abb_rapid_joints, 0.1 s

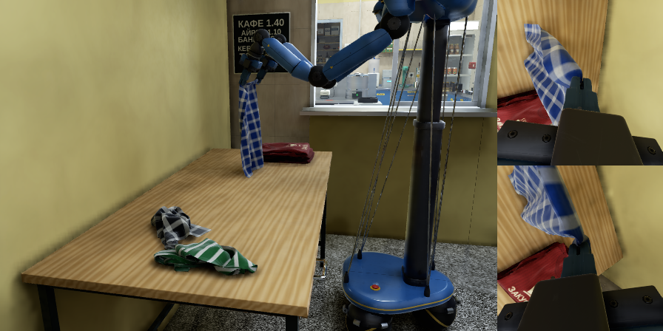R joints -9 45 90 1 -105 -70, 717 -112 1273, 49 10 -87, 86 -21 46, 2. L joints -9 51 79 0 -103 87, 745 113 1274, 44 -7 -89, 87 -18 45, 3. Torso joints 837. Base. Camera 258 2019 1359, 23 -94 -25, -97 -23 -2
T_ROB_R: MoveAbsJ [-8.8,45.0,89.7,1.4,-104.9,-69.7], vmax, fine, tool0;
T_ROB_R: g_MoveTo 2.4;
T_ROB_L: MoveAbsJ [-8.7,50.7,79.0,0.3,-102.9,87.4], vmax, fine, tool0;
T_ROB_L: g_MoveTo 2.8;
Set_torso [836.8];
Set_base [0.0,0.0,0.0];

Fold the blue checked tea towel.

T_ROB_R: MoveAbsJ [-8.6,49.2,80.8,0.9,-101.9,-74.9], vmax, fine, tool0;
T_ROB_R: g_MoveTo 0.0;
T_ROB_L: MoveAbsJ [-8.4,51.9,76.0,0.2,-101.3,92.1], vmax, fine, tool0;
T_ROB_L: g_MoveTo 0.0;
